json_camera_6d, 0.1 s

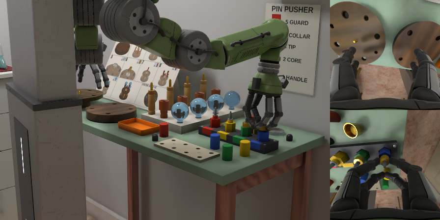R 269 43 1322, -12 98 16, 63 19 -75, 17, tips 19 -17 147, 18 16 146, -18 5 143, -18 -6 143. L -282 -103 1740, 0 97 25, 77 16 -62, 126, tips 18 74 147, 18 -74 147, -18 -74 147, -18 74 147. Base. Camera 448, 0 -97 -25
{"right": {"position": [0.269, 0.043, 1.322], "rotation": [0.768, -0.010, 0.640, 0.629, 0.195, -0.752], "gripper": 0.017, "thumb": [0.019, -0.017, 0.147], "index": [0.018, 0.016, 0.146], "middle": [-0.018, 0.005, 0.143], "ring": [-0.018, -0.006, 0.143]}, "left": {"position": [-0.282, -0.103, 1.740], "rotation": [0.639, -0.193, 0.744, 0.769, 0.162, -0.618], "gripper": 0.126, "thumb": [0.018, 0.074, 0.147], "index": [0.018, -0.074, 0.147], "middle": [-0.018, -0.074, 0.147], "ring": [-0.018, 0.074, 0.147]}, "base": [0.000, 0.000, 0.000]}

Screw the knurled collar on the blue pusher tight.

{"right": {"position": [0.266, 0.041, 1.329], "rotation": [0.960, 0.081, 0.269, 0.242, 0.248, -0.938], "gripper": 0.002, "thumb": [0.019, 0.001, 0.139], "index": [0.018, -0.009, 0.135], "middle": [-0.018, -0.009, 0.135], "ring": [-0.018, 0.006, 0.137]}, "left": {"position": [-0.282, -0.103, 1.740], "rotation": [0.639, -0.194, 0.744, 0.769, 0.163, -0.618], "gripper": 0.126, "thumb": [0.018, 0.074, 0.147], "index": [0.018, -0.074, 0.147], "middle": [-0.018, -0.074, 0.147], "ring": [-0.018, 0.074, 0.147]}, "base": [0.000, 0.000, 0.000]}
